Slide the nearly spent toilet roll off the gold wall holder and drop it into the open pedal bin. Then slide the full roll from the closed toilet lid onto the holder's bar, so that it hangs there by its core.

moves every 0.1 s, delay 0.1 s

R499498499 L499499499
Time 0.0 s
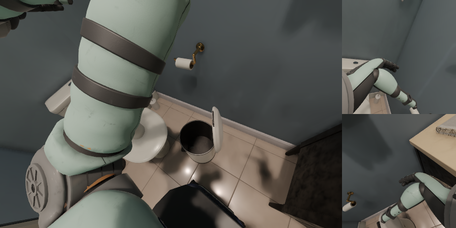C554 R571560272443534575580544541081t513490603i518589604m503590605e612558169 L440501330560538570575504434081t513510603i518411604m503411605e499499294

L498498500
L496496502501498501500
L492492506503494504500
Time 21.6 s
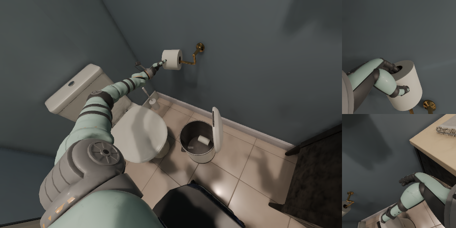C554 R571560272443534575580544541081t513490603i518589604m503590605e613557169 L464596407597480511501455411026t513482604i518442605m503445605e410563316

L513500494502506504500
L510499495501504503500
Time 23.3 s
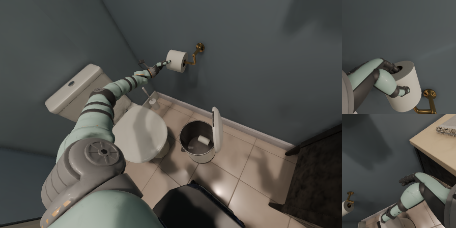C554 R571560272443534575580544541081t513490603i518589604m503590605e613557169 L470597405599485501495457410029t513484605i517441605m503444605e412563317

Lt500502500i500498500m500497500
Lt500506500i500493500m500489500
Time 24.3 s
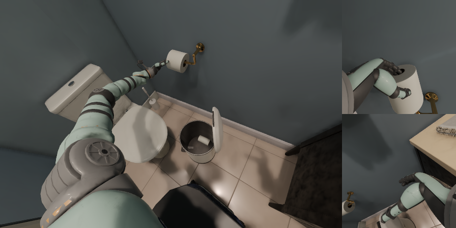C554 R571560272443534575580544541081t513490603i518589604m503590605e613557169 L466597406599485505498457410043t513488605i518433606m503432606e411563317

L485499492500495500500
L493500485500495500500
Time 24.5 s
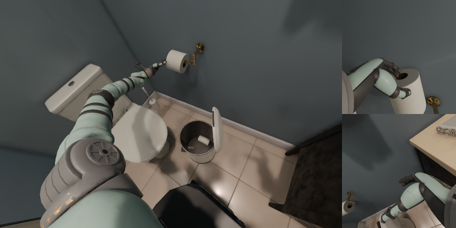C554 R571560272443534575580544541081t513490603i518589604m503590605e613557169 L462598407599485509502456410043t513488605i518433606m503432606e410563316

L504501484501496500500
L512502485501497500500
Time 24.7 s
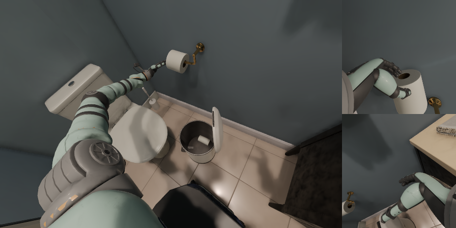C554 R571560272443534575580544541081t513490603i518589604m503590605e613557169 L460598404598485513505456410043t513488605i518433606m503432606e405561313

L516502487
L517502488
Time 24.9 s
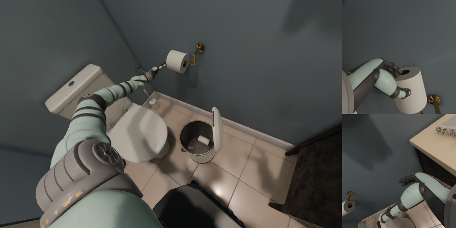C554 R571560272443534575580544541081t513490603i518589604m503590605e613558169 L463599402598485515508457410043t513488605i518433606m503432606e402562311

L517501488m500501500
L515500489
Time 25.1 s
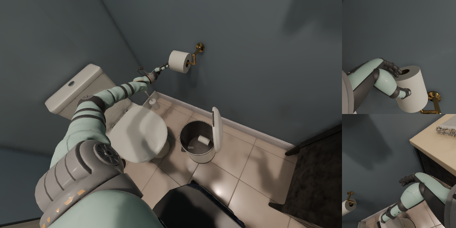C554 R571560272443534575580544541081t513490603i518589604m503590605e613558169 L466600399598486516508457410043t513488605i518433606m503432606e402563310

L511500492
L508500494
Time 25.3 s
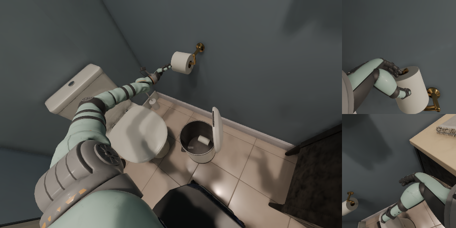C554 R571560272443534575580544541081t513490603i518589604m503590605e613558169 L470601397598486515508457410043t513488605i518433606m503433606e401564310

hold
hold
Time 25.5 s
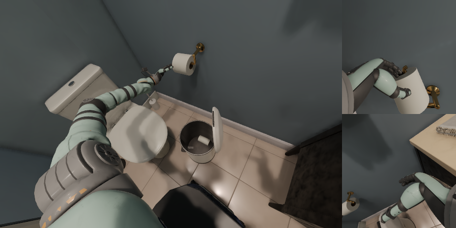C554 R571560272443534575580544541081t513490603i518589604m503590605e613558169 L472601396598485515508457410043t513488605i518433606m503433606e401566309

hold
L498497498m500499500
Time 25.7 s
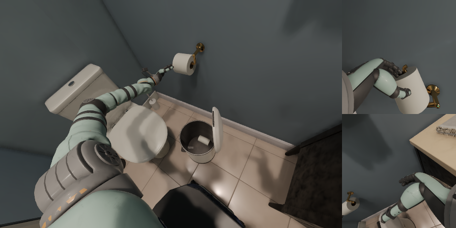C554 R571560272443534575580544541081t513490603i518589604m503590605e613557169 L472601396598485515508457410043t513488605i518433606m503433606e401566309

L487497498t500506500i500494500m500494500
L475496495t500509500i500492500m500491500
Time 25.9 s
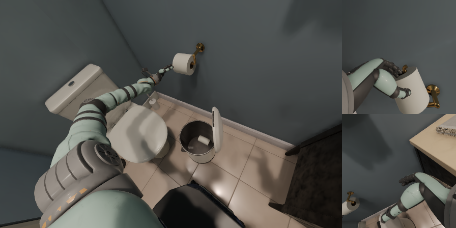C554 R571560272443534575580544541081t513490603i518589604m503590605e613557169 L471601396598485515508457410043t513488605i518433606m503433606e401565309

L467493483i500493500
L464490470t500504500
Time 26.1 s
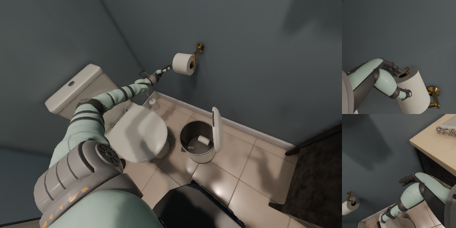C554 R571560272443534575580544541081t513490603i518589604m503590605e613557169 L466601395598485515508457410052t513493605i518428606m503428606e399563308

L466487463
L470486462
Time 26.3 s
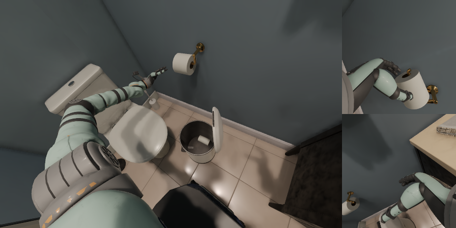C554 R571560272443534575580544541081t513490603i518589604m503590605e613557169 L458599389598486515508457410059t513497605i518425606m503425606e392558304

L478488468
L485491477
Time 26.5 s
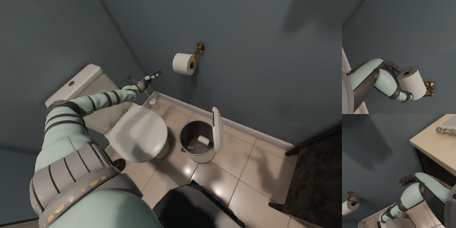C554 R572560272443534575580544541081t513490603i518589604m503590605e613558169 L451597381598486516508457410060t513497605i518425606m503424606e387551299

L492495487
hold
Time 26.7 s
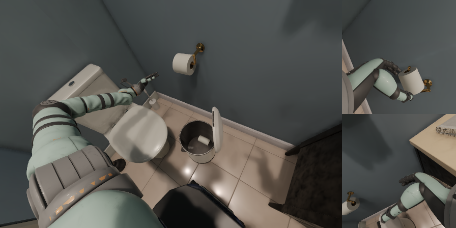C554 R572560272443534575580544541081t513490603i518589604m503590605e613558169 L448595376598486516508457410060t513497605i518425606m503424606e384547296

hold
hold
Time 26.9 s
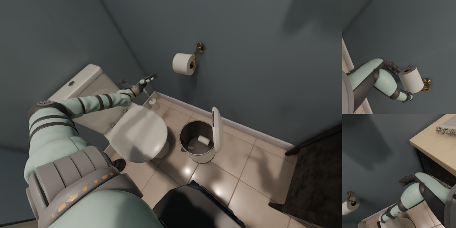C554 R572560272443534575580544541081t513490603i518589604m503590605e613558169 L447595375598486515508457410060t513497605i518425606m503424606e383546295

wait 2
L499498499
hold
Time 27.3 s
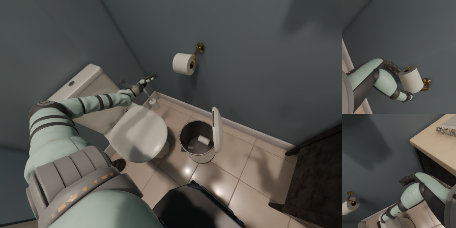C554 R571560272443534575580544541081t513490603i518589604m503590605e613558169 L447595375598485515508457410060t513497605i518425606m503424606e383546295

hold
hold
